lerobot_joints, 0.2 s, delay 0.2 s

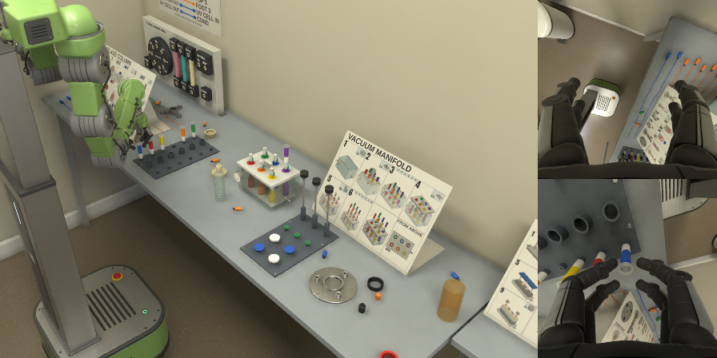R joints -48 -9 21 98 143 123 21, 326 109 78, 5 20 -98, -96 26 0, 25, tips 19 -21 146, 18 21 147, -18 20 146, -18 -20 146. L joints 85 10 77 28 113 156 -133, 121 686 285, 0 -1 -100, 95 32 0, 126, tips 18 74 147, 18 -74 147, -18 -74 147, -18 74 147. Torso joints 791. Base. Camera -418 -1652 1204, 51 64 -58, 78 -62 0
{"right_j1.pos": -47.7, "right_j2.pos": -8.5, "right_j3.pos": 20.5, "right_j4.pos": 98.1, "right_j5.pos": 142.6, "right_j6.pos": 123.3, "right_j7.pos": 21.5, "right_grip.pos": 20, "right_thumb_x.pos": 18.9, "right_thumb_y.pos": -20.6, "right_thumb_z.pos": 146.3, "right_index_x.pos": 18.4, "right_index_y.pos": 20.6, "right_index_z.pos": 146.5, "right_middle_x.pos": -18.4, "right_middle_y.pos": 20.2, "right_middle_z.pos": 146.4, "right_ring_x.pos": -18.4, "right_ring_y.pos": -19.9, "right_ring_z.pos": 146.2, "left_j1.pos": 85.3, "left_j2.pos": 10.0, "left_j3.pos": 77.1, "left_j4.pos": 28.4, "left_j5.pos": 113.3, "left_j6.pos": 155.6, "left_j7.pos": -133.1, "left_grip.pos": 100, "left_thumb_x.pos": 18.4, "left_thumb_y.pos": 74.0, "left_thumb_z.pos": 146.6, "left_index_x.pos": 18.4, "left_index_y.pos": -74.1, "left_index_z.pos": 146.5, "left_middle_x.pos": -18.4, "left_middle_y.pos": -74.1, "left_middle_z.pos": 146.5, "left_ring_x.pos": -18.4, "left_ring_y.pos": 74.1, "left_ring_z.pos": 146.5, "t1.pos": 790.9, "forward.pos": 0.0, "left.pos": 0.0, "turn_left.pos": 0.0}

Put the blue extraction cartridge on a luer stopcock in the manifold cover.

{"right_j1.pos": -47.3, "right_j2.pos": -8.5, "right_j3.pos": 20.5, "right_j4.pos": 98.1, "right_j5.pos": 142.8, "right_j6.pos": 123.1, "right_j7.pos": 21.2, "right_grip.pos": 20, "right_thumb_x.pos": 18.9, "right_thumb_y.pos": -20.3, "right_thumb_z.pos": 146.8, "right_index_x.pos": 18.4, "right_index_y.pos": 20.3, "right_index_z.pos": 146.4, "right_middle_x.pos": -18.4, "right_middle_y.pos": 19.8, "right_middle_z.pos": 146.6, "right_ring_x.pos": -18.4, "right_ring_y.pos": -19.7, "right_ring_z.pos": 146.2, "left_j1.pos": 85.3, "left_j2.pos": 10.0, "left_j3.pos": 77.0, "left_j4.pos": 28.4, "left_j5.pos": 113.3, "left_j6.pos": 155.6, "left_j7.pos": -133.1, "left_grip.pos": 100, "left_thumb_x.pos": 18.4, "left_thumb_y.pos": 74.0, "left_thumb_z.pos": 146.6, "left_index_x.pos": 18.4, "left_index_y.pos": -74.1, "left_index_z.pos": 146.5, "left_middle_x.pos": -18.4, "left_middle_y.pos": -74.1, "left_middle_z.pos": 146.5, "left_ring_x.pos": -18.4, "left_ring_y.pos": 74.1, "left_ring_z.pos": 146.5, "t1.pos": 790.9, "forward.pos": 0.1, "left.pos": 0.0, "turn_left.pos": 0.0}
